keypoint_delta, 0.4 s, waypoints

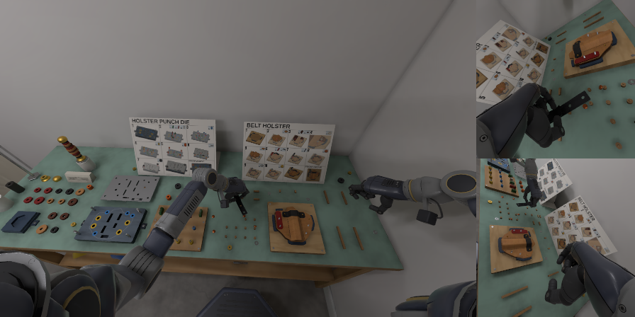R 411 538 282, 0 100 0, -67 0 74, 20, tips 17 22 107, 17 71 108, 6 43 74, -9 40 66, -21 39 59. L -3 699 387, 0 100 -1, -90 0 -44, 7, tips 18 -31 106, 18 -61 108, 7 -44 68, -10 -41 60, -21 -40 55. Base. Head 3 48. Camera 768, 0 74 67, 100 0 0

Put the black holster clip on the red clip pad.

R500500500497500503503500496t500500500m500500500r500500500l500500500 L645501468500500510496499489t499499499i501504498m500500500r500500500l501500500 E501500
